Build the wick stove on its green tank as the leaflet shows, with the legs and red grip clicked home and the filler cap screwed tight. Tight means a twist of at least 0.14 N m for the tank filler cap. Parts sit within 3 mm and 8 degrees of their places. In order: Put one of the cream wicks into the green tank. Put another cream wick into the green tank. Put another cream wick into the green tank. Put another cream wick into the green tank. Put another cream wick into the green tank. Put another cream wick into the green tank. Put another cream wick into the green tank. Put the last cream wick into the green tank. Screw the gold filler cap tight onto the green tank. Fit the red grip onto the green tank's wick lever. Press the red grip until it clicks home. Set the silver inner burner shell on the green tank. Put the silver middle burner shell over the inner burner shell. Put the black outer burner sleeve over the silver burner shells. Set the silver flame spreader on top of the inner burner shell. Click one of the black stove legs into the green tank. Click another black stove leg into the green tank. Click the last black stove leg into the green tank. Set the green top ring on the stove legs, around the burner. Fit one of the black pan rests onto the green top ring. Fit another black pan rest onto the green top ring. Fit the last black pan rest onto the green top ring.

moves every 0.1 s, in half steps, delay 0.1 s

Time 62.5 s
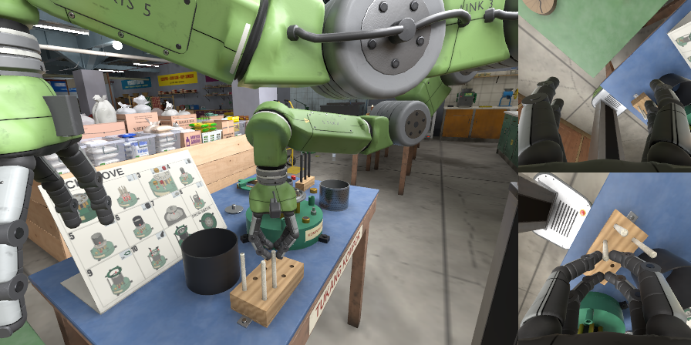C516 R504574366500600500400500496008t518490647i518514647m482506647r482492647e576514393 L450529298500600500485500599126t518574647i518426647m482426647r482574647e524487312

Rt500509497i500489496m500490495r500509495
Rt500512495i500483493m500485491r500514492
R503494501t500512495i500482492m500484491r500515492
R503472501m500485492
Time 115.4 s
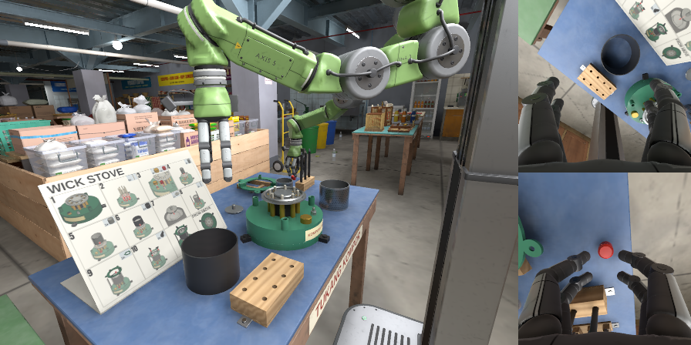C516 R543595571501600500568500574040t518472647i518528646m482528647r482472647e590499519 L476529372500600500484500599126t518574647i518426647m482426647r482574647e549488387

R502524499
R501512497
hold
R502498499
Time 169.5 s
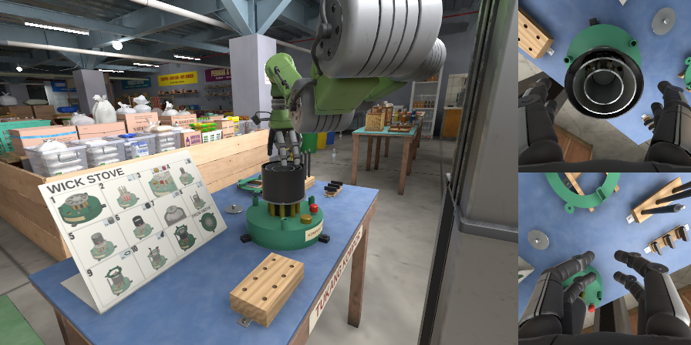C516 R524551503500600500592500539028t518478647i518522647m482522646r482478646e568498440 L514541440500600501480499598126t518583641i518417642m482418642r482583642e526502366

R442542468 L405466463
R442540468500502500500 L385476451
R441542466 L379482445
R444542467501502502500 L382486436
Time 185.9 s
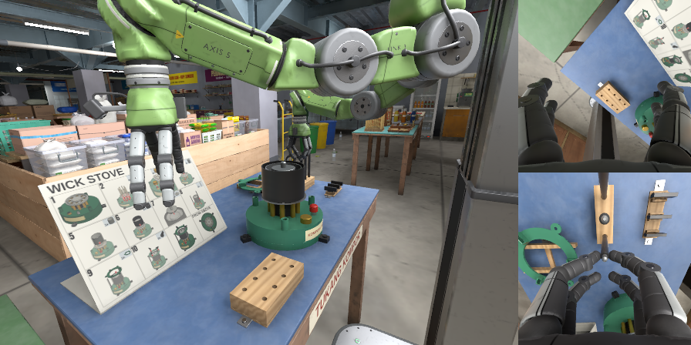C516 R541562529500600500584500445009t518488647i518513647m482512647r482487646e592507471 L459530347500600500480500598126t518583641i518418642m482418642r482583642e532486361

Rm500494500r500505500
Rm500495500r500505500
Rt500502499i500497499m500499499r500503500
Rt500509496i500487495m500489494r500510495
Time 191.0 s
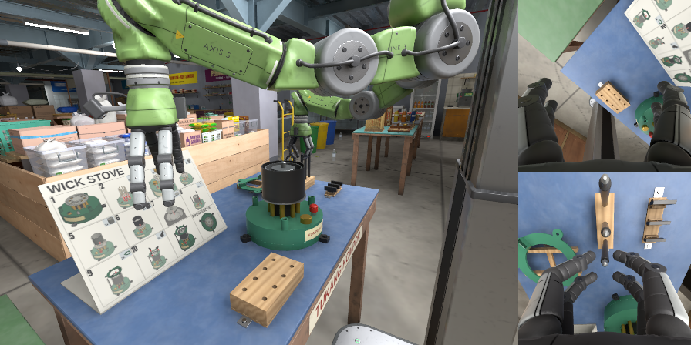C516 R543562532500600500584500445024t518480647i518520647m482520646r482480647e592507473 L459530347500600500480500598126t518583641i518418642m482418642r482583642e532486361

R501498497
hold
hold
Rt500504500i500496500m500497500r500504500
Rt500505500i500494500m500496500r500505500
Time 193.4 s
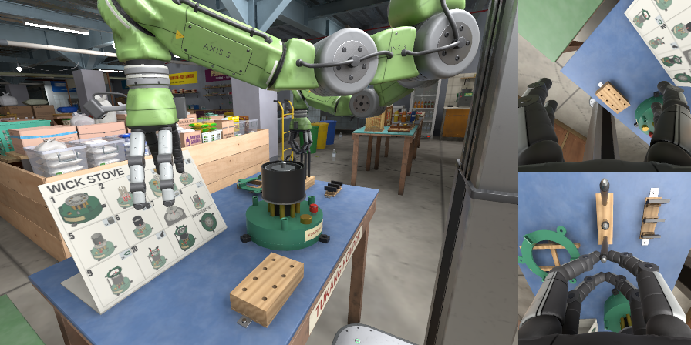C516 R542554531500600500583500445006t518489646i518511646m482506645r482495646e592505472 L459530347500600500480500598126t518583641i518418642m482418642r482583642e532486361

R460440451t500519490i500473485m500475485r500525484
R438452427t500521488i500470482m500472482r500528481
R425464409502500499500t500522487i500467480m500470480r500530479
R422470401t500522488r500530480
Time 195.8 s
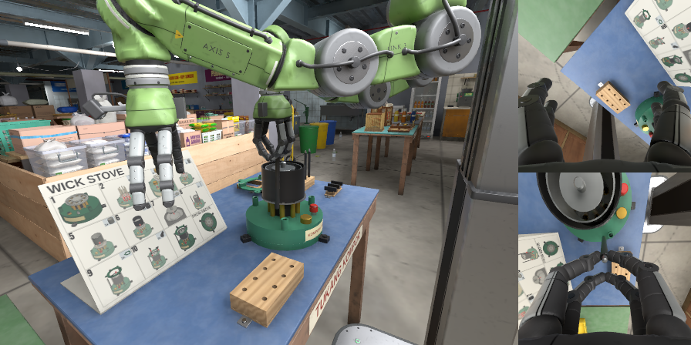C516 R509534409501600504583501445005t518490645i518511646m482505645r482496645e574495436 L459530347500600500480500598126t518583641i518418642m482418642r482583642e532486361

R513522495
R504508500
hold
hold
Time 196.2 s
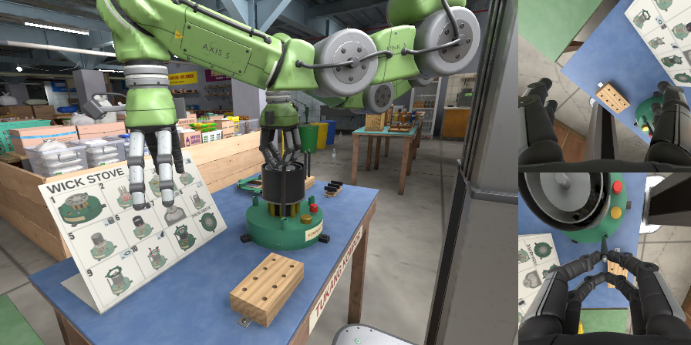C516 R511538408502600503583500445005t518490645i518511646m482505645r482496645e577499435 L458530347500600500480500598126t518583641i518418642m482418642r482583642e532486361

hold
hold
R504498503
R504498503
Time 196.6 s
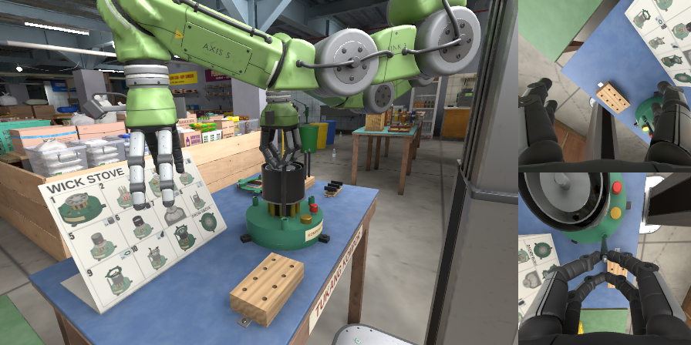C516 R511538408502600503583500445005t518490645i518511646m482505645r482496645e577499436 L459530347500600500480500598126t518583641i518418642m482418642r482583642e532486361

hold
hold
hold
R503500501
R504502503497500499500
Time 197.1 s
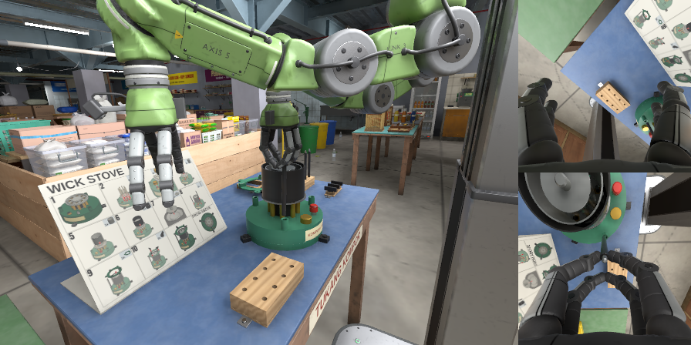C516 R511538408502600503583500445005t518490645i518511646m482505645r482496645e577499436 L458530347500600500480500598126t518583641i518418642m482418642r482583642e532486361

R504512503
R504522503e503510501
R503526501e504508503
R503528501e504508503
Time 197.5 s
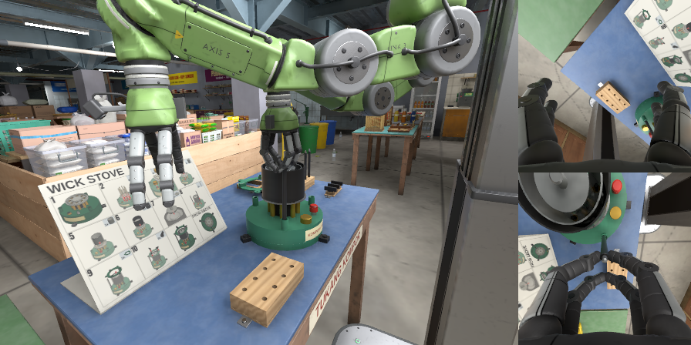C516 R511541408503600502583499445005t518490645i518511646m482505645r482496645e577501436 L458530347500600500480500598126t518583641i518418642m482418642r482583642e532486361

R504528500e505508504
R503528501
R503526501
R503524501
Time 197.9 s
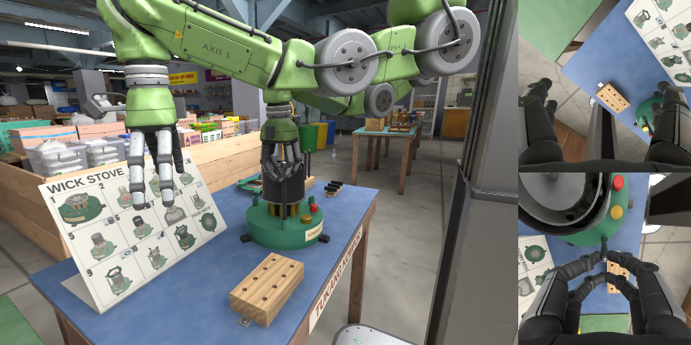C516 R511547408503600502583499445005t518490645i518511646m482505645r482496645e578502437 L458530347500600500480500598126t518583641i518418642m482418642r482583642e532486361

R505520502
hold
R505502504
R505490504
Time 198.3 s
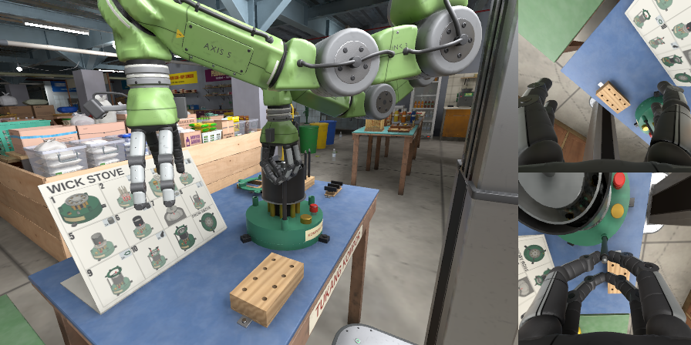C516 R511548408502600503583500445005t518490645i518511645m482505645r482496645e578503436 L459530347500600500480500598126t518583641i518418642m482418642r482583642e532486361

R504490503
hold
hold
hold
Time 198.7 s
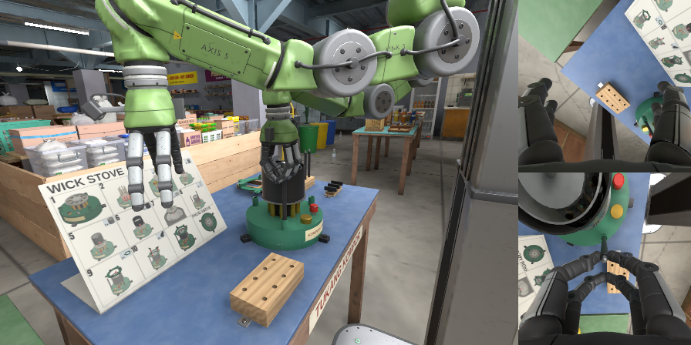C516 R511547408503600502583499445005t518490645i518511646m482505645r482496645e579503437 L458530347500600500480500598126t518583641i518418642m482418642r482583642e532486361

R504492503t500517491i500474486m500477486r500523486
Rt500506497i500491496m500491496r500509496
R504490503t500499500i500501500m500501500r500499500
Ri500501500m500501500r500499500
R504492503t500499500i500501500m500501500r500499500
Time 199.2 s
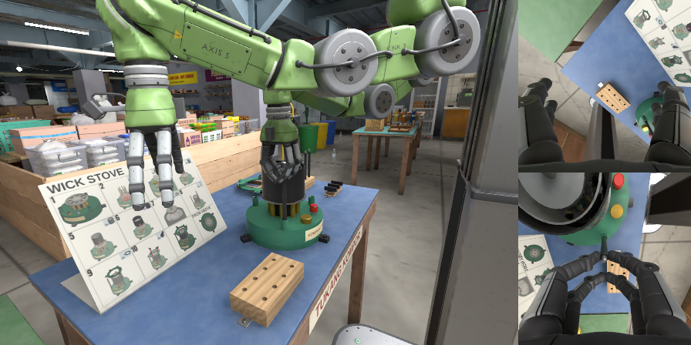C516 R511547408502600502583499445008t518488646i518512647m482506646r482494646e579503437 L458530347500600500480500598126t518583641i518418642m482418642r482583642e532486361

R503494501t500498499i500501499m500502499r500499499
Rt500494500i500505500m500507500r500493500
R502492499t500492501i500507500m500510501r500489501
R503470501t500495501i500505500m500509501r500489501
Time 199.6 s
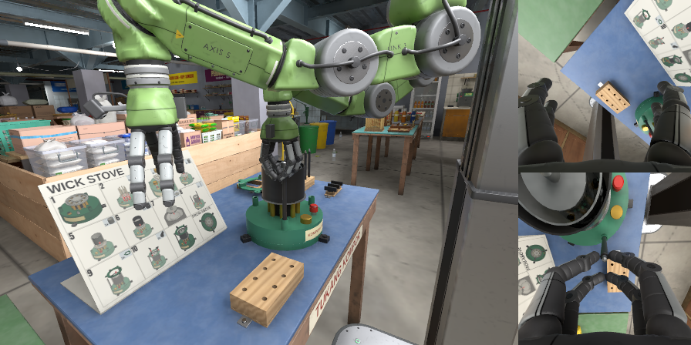C516 R511546408502600502583499445014t518485646i518515646m482510645r482492645e578502437 L459530347500600500480500598126t518583641i518418642m482418642r482583642e532486361

R504446503t500499501m500506501
R505438518
R509446538m500502500
R513462575
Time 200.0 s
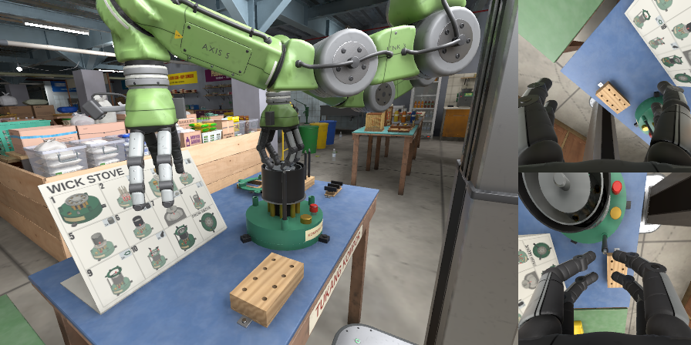C516 R511537409502600502583499445023t518480647i518519646m482519646r482481646e578497437 L458530347500600500480500598126t518583641i518418642m482418642r482583642e532486361

R517478607m500501500
R521492627500500500500
R521500632
R523506631500500500500
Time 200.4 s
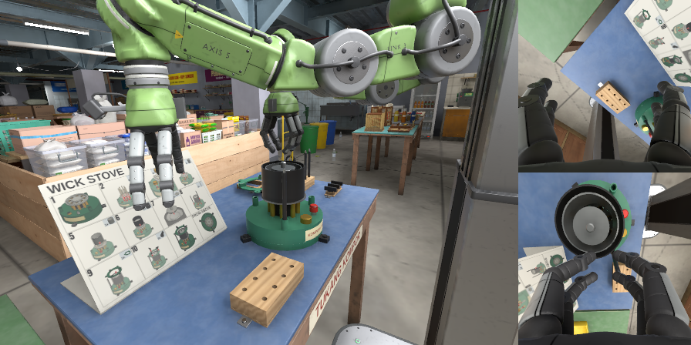C516 R514531429502600501583499445023t518481647i518520646m482520646r482481646e584494444 L458530347500600500480500598126t518583641i518418642m482418642r482583642e532486361

R525508630
R526510632
R526512632
R528514631
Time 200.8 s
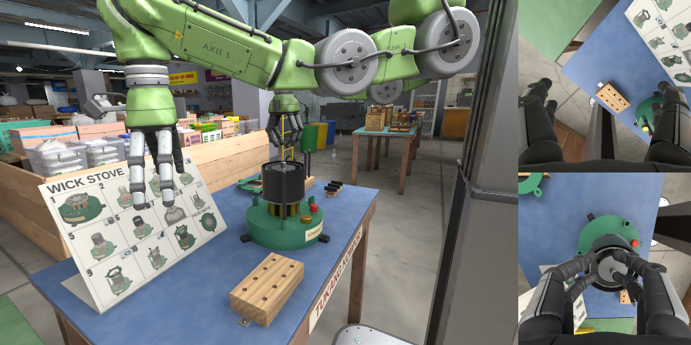C516 R518533456501600500583499445023t518481647i518520646m482520646r482481646e591494452 L458530347500600500480500598126t518583641i518418642m482418642r482583642e532486361

R529514630501500502500
R530516631
R532518630
R534518630
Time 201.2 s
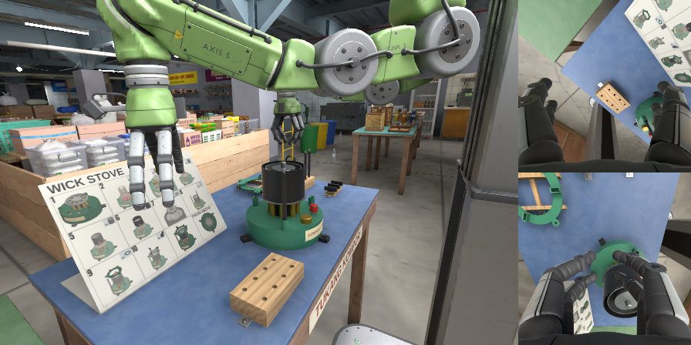C516 R524536482501600500583499445023t518481647i518520646m482520646r482481646e593495457 L458530347500600500480500598126t518583641i518418642m482418642r482583642e532486361

R536518629
R539520627
R543522625
R551526623501500502500
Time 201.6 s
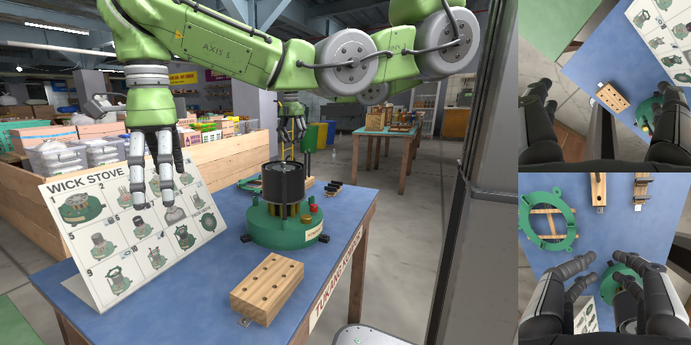C516 R531540509501600500583499445023t518481647i518520646m482520646r482481646e591495465 L458530347500600500480500598126t518583641i518418642m482418642r482583642e532486361

R557530617
R564536602
R564544581
R549558548
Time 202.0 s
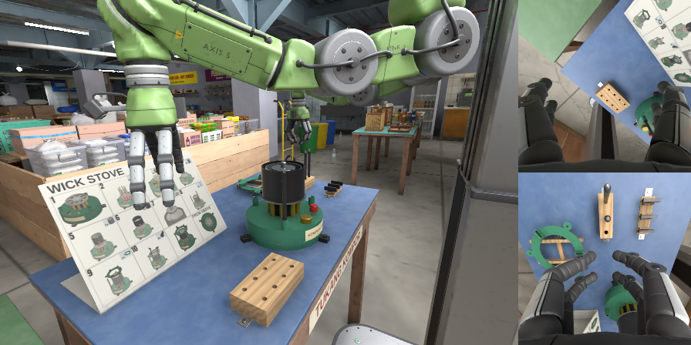C516 R542546532500600499583499445023t518481647i518520646m482520646r482481646e590496474 L458530347500600500480500598126t518583641i518418642m482418642r482583642e532486361

R525566521
R509564504
R502548499
R502528499
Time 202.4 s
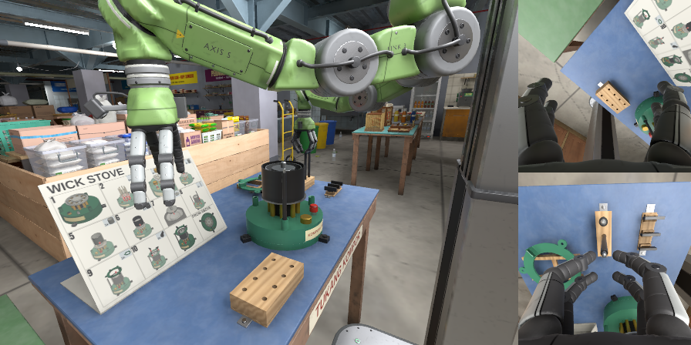C516 R548558539500600499583499445023t518481647i518520646m482520646r482481646e592501476 L459530347500600500480500598126t518583641i518418642m482418642r482583642e532486361

hold
Re503478496
R502498499501500502500e501478497 Le498502501
hold
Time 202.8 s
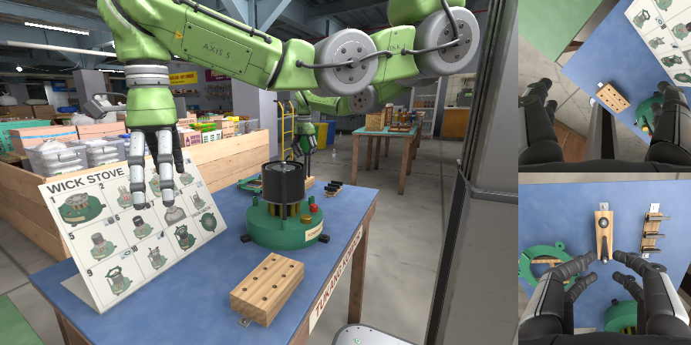C516 R548562539500600500583500445023t518481647i518520646m482520646r482481646e592501476 L458530347500600500480500598126t518583641i518418642m482418642r482583642e532486361

hold
Rt500504499i500498500m500498500r500502500
Rt500506499i500496500m500495500r500504500
Rt500506500i500496500
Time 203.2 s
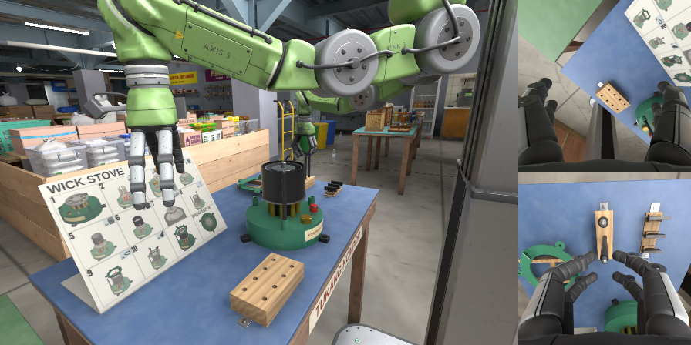C516 R548562539500600500583500445022t518481647i518519646m482519646r482481646e593499476 L459530347500600500480500598126t518583641i518418642m482418642r482583642e532486361

Rt500504500i500495500m500495500r500504500
Rt500504500i500495500m500495500r500504500
Rt500505500i500495500m500495500r500504500
Rt501500500i500501500m500495500r500504500
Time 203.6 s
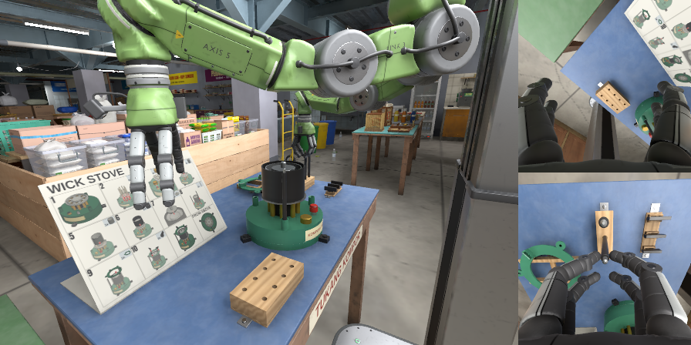C516 R548562539500600500583500445011t518488647i518514647m482513647r482486646e593499476 L459530347500600500480500598126t518583641i518418642m482418642r482583642e532486361

Rt500499500i500500499m500495500r500504500
Rm500495500r500504500
Rm500495500r500504500
Rr500504500
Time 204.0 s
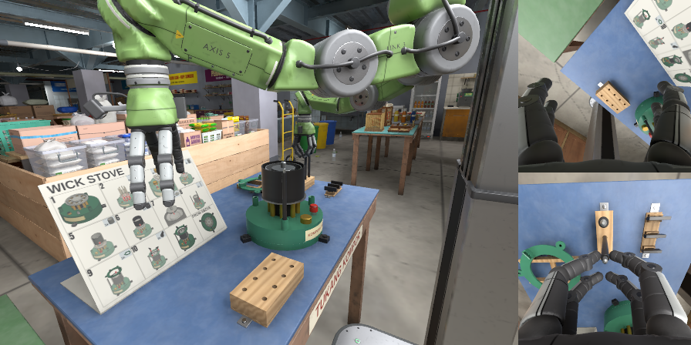C516 R548562539500600500583500445011t518488647i518515646m482508647r482490646e593499476 L459530347500600500480500598126t518583641i518418642m482418642r482583642e532486361

Ri500501500r500505500
Rt500510496i500488495m500487493r500512494
Rt500519491i500475488m500474485r500524486
Rt500525486i500466480m500466476r500532477
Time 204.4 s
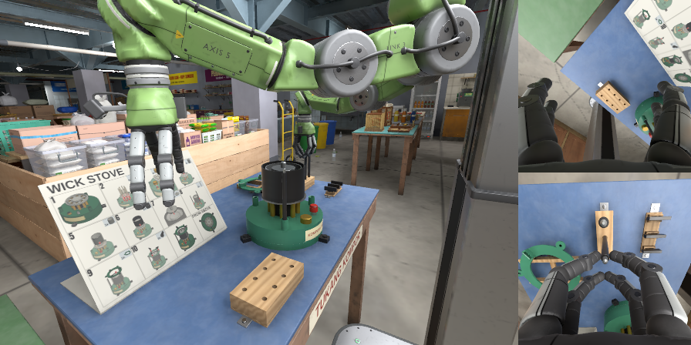C516 R548562539500600500583500445009t518489646i518514646m482506647r482493647e593499476 L459530347500600500480500598126t518583641i518418642m482418642r482583642e532486361

Rt500523487i500467481m500467477r500531479
hold
hold
R502494499t500517492i500475488m500475485r500524486
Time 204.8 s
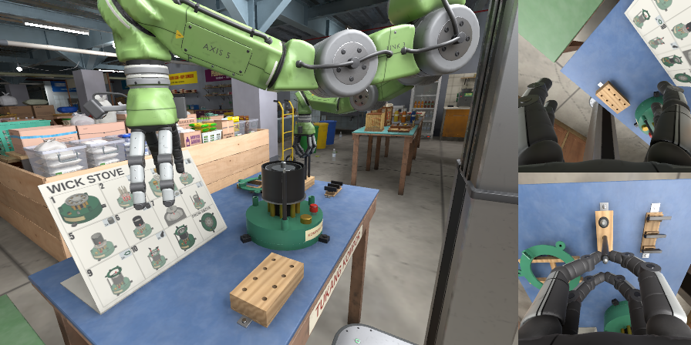C516 R548562539500600500583500445005t518491646i518512645m482504646r482495645e593499476 L459530347500600500480500598126t518583641i518418642m482418642r482583642e532486361

R502472499t500510496i500484494m500483492r500515493
R502446499i500485494m500484492r500514493
R499430494t500512495i500483493m500482491r500516492
R493424483t500515493i500480490m500479488r500520489
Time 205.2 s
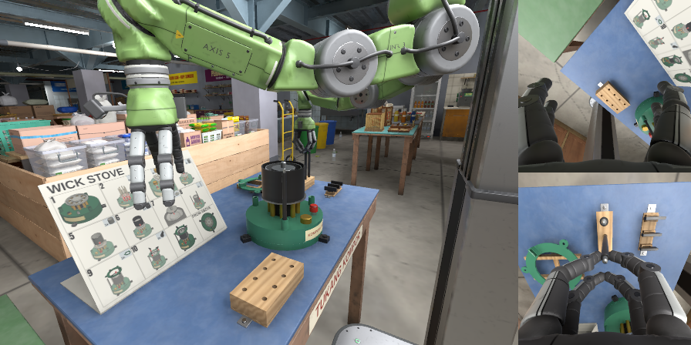C516 R548555539499600500583501445007t518490646i518513646m482505646r482494646e593498475 L459530347500600500480500598126t518583641i518418642m482418642r482583642e532486361

R473434455t500517491i500476488m500476485r500523486
R455446429t500519490i500473486m500473483r500526484
R441458407t500521488i500470483m500470480r500529481
R434466399t501523487i500467481m500468478r500531479
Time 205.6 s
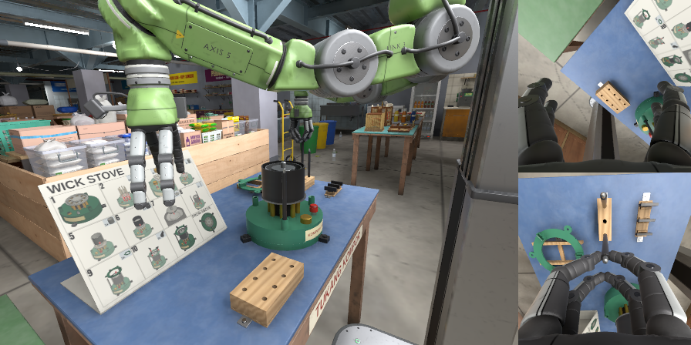C516 R541542528499600501583501445006t518491646i518512646m482504646r482494646e592493472 L459530347500600500480500598126t518583641i518418642m482418642r482583642e532486361

R431472394
R431476394
R431476394t500522487i500468481
R431478394
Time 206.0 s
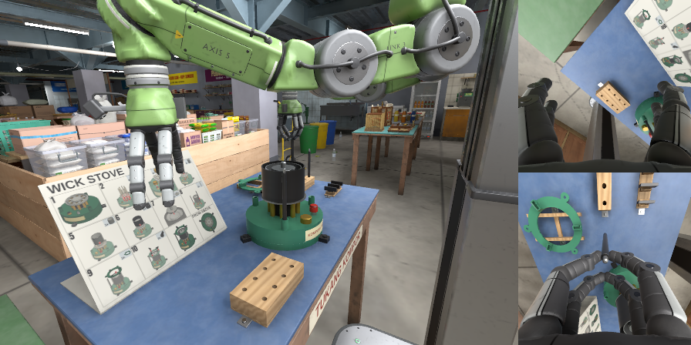C516 R527536507500600501583501445005t519491646i518512646m482504646r482495645e590492465 L458530347500600500480500598126t518583641i518418642m482418642r482583642e532486361

R431480394
R430484392
R430486392
R430486392
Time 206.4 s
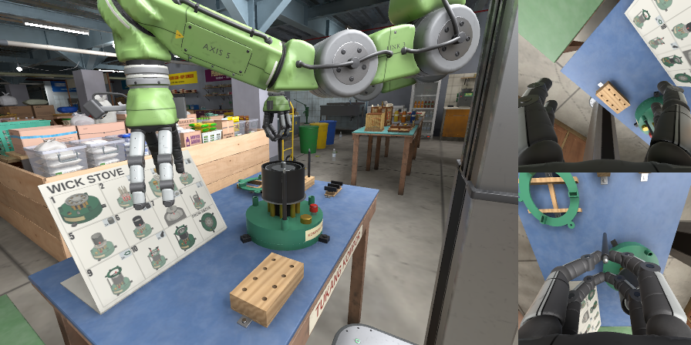C516 R512533485500600501583500445005t519491646i518512646m482504646r482495645e583491461 L458530347500600500480500598126t518583641i518418642m482418642r482583642e532486361

R431490394
R432496396
R437506400
R442514411
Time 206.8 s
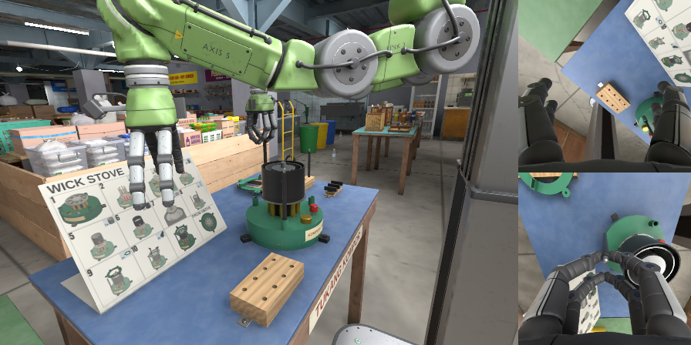C516 R497532463500600501583500445005t519491646i518512646m482504646r482495645e572490455 L458530347500600500480500598126t518583641i518418642m482418642r482583642e532486361

R462524439
R480528468
R494522489
hold
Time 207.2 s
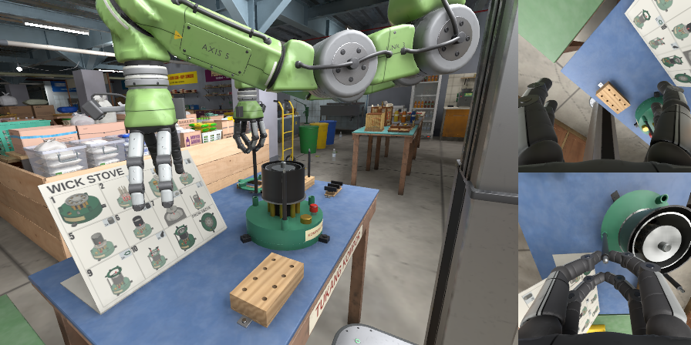C516 R489537451500600500583500445005t519491646i518512646m482504646r482495645e565492451 L458530347500600500480500598126t518583641i518418642m482418642r482583642e532486361

Rt500520490i501471484m500471481r500528483
R504498500t500513494i501479490m500479488r500520489
Rt500509496i501485493m500484492r500514493
Ri501485493
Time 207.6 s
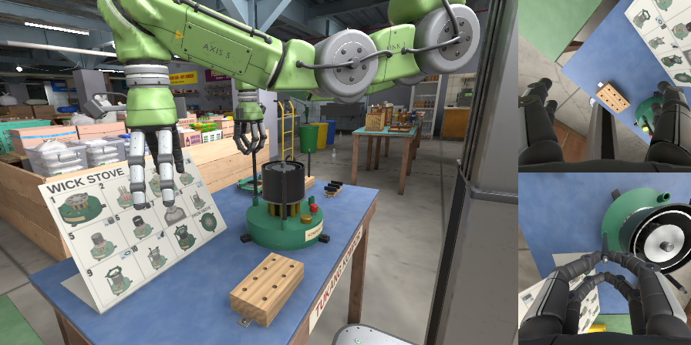C516 R490537451500600500583500445006t519490646i518512646m482504646r482494646e565492451 L459530347500600500480500598126t518583641i518418642m482418642r482583642e532486361

Ri501485493
R502498499i501485493
hold
R503498501
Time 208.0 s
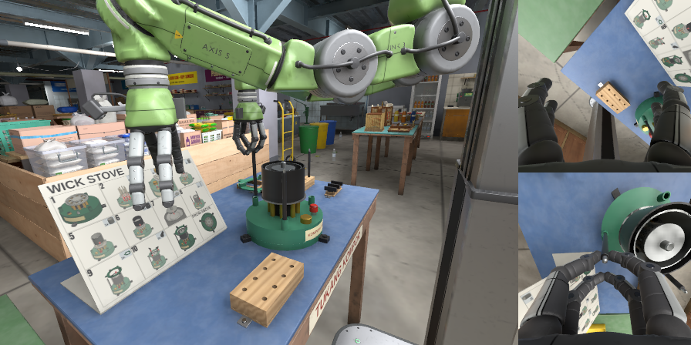C516 R489537451500600500583500445007t519490646i518512646m482504646r482494646e565492451 L458530347500600500480500598126t518583641i518418642m482418642r482583642e532486361

Ri501485494
Ri501485494
R503500501i501485493
R503502501497500504500i501485493
